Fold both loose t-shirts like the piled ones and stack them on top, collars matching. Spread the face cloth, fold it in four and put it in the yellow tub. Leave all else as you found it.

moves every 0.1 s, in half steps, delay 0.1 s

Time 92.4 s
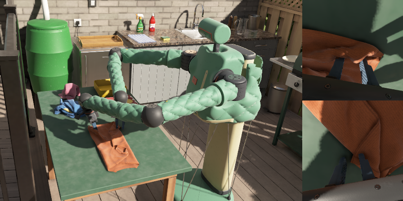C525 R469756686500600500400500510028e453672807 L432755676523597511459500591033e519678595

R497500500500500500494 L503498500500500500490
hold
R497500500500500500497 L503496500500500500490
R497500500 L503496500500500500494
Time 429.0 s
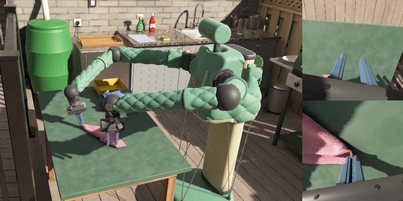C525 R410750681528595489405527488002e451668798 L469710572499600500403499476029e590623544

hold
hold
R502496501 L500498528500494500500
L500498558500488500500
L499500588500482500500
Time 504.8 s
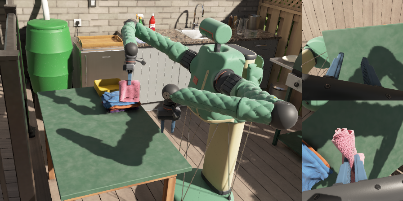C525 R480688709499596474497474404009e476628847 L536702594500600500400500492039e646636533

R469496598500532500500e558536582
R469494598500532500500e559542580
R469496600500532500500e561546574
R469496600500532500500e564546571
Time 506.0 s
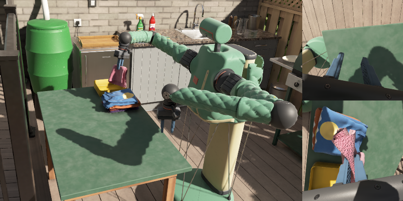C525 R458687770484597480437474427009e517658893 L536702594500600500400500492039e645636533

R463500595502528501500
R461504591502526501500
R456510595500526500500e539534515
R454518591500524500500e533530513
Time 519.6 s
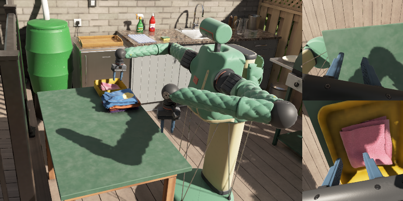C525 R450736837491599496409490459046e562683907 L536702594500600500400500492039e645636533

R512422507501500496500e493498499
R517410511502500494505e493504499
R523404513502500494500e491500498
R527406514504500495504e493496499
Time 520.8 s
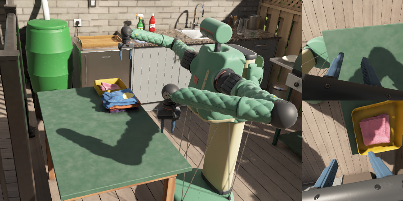C525 R465693847500600500409499459068e569674910 L536702594500600500400500492039e645636533

hold
hold
R503496500
hold
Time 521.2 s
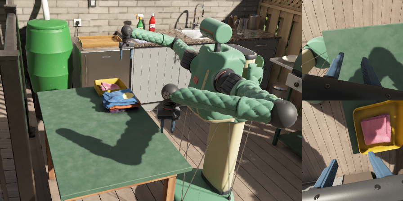C525 R466693847500600500409500459068e569673910 L535702594501600500400500492039e645636533

hold
hold
hold
hold
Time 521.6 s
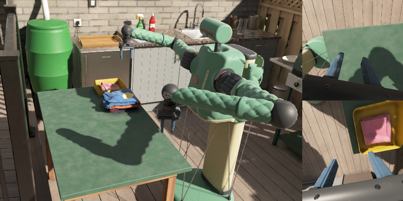C525 R466693847500600500409500459068e569674910 L536702594500600500400500492039e645636533

hold
hold
hold
hold
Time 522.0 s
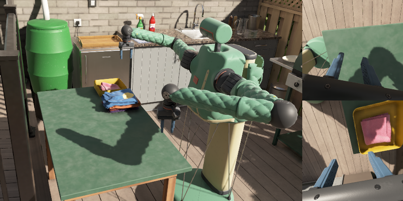C525 R466693847500600500409500459068e569674910 L536702594500600500400500492039e645636533

done
